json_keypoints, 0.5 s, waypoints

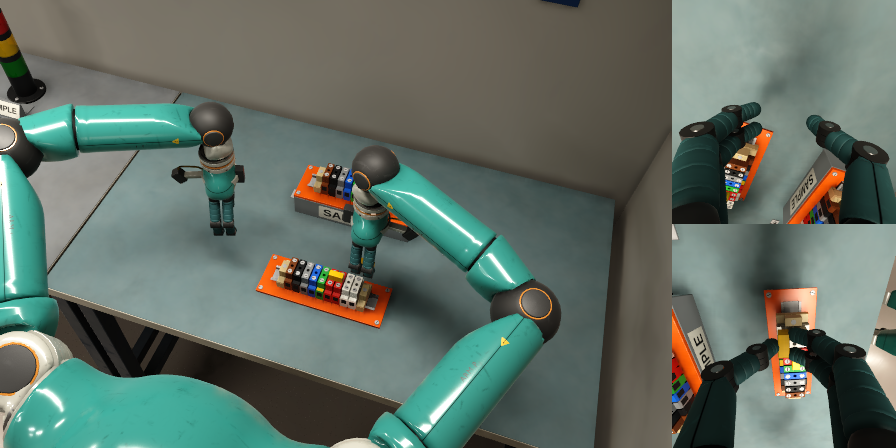R 511 -119 115, -3 -1 -100, -100 -1 3, 7, tips 0 -13 145, 12 12 146, -12 11 146. L 529 162 107, 0 0 -100, 94 33 0, 47, tips 0 32 145, 12 -32 147, -12 -31 147. Base. Camera -114 -260 1051, 58 19 -79, 33 -95 2
{"right": {"points": [515.5, -118.1, 234.9, 525.1, -119.1, 114.6, 497.7, -119.4, 115.5], "thumb": [0.0, -13.0, 144.7], "index": [11.5, 12.3, 146.0], "middle": [-11.5, 10.9, 146.1]}, "left": {"points": [529.6, 162.1, 226.8, 560.5, 173.4, 106.7, 497.5, 151.5, 107.0], "thumb": [0.0, 32.5, 145.4], "index": [11.5, -31.8, 147.0], "middle": [-11.5, -31.0, 146.6]}, "base": [0.0, 0.0, 0.000]}

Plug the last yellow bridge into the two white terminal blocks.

{"right": {"points": [499.9, -100.6, 213.9, 504.3, -100.6, 93.6, 484.4, -100.8, 94.5], "thumb": [0.0, -4.1, 141.3], "index": [11.5, 5.8, 143.7], "middle": [-11.5, 3.8, 143.2]}, "left": {"points": [529.6, 162.0, 226.4, 560.6, 173.4, 106.3, 497.3, 151.3, 106.6], "thumb": [0.0, 32.6, 145.4], "index": [11.5, -31.9, 147.0], "middle": [-11.5, -30.8, 146.7]}, "base": [-0.1, -0.1, 0.000]}
